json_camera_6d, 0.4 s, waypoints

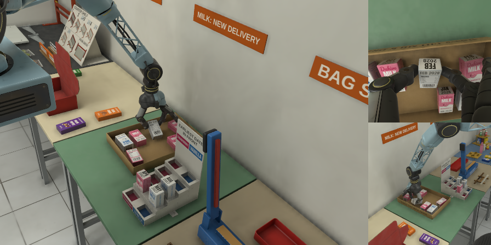R -144 2 1501, -3 80 60, 90 -25 37, 42, tips 0 -34 176, 30 112 167, 0 32 178, -30 111 167. Camera 925, 8 -82 -57
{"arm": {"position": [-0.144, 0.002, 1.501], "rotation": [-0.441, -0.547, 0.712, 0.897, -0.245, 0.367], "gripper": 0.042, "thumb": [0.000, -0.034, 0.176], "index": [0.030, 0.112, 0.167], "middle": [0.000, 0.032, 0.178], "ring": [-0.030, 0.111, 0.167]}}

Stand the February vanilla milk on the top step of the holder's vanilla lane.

{"arm": {"position": [-0.138, -0.055, 1.459], "rotation": [-0.479, -0.537, 0.695, 0.878, -0.277, 0.391], "gripper": 0.027, "thumb": [0.000, -0.028, 0.175], "index": [0.030, 0.109, 0.169], "middle": [0.000, 0.023, 0.176], "ring": [-0.030, 0.102, 0.172]}}
